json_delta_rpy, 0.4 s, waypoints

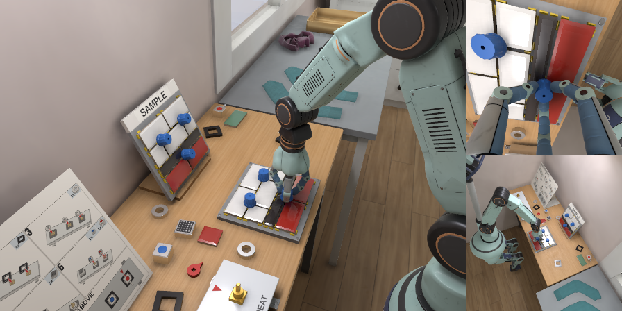R 332 -184 45, 0 0 -100, -95 32 0, 22, tips 0 -19 147, 16 10 146, -17 10 146. Base. Camera 174 550 732, 31 -73 -61, -92 -39 -1

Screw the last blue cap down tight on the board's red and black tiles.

{"arm": {"position": {"x": 0.3, "y": -0.2, "z": 0.2}, "rotation": {"roll": 0.0, "pitch": 0.0, "yaw": 0.1}, "grip": 0.21, "thumb": {"thumb_x": 0.0, "thumb_y": -4.8, "thumb_z": 0.2}, "index": {"index_x": 4.1, "index_y": 2.3, "index_z": 0.2}, "middle": {"middle_x": -4.1, "middle_y": 2.0, "middle_z": 0.4}}, "base": {"forward": 0.1, "left": 0.2, "turn_left": 0.0}}
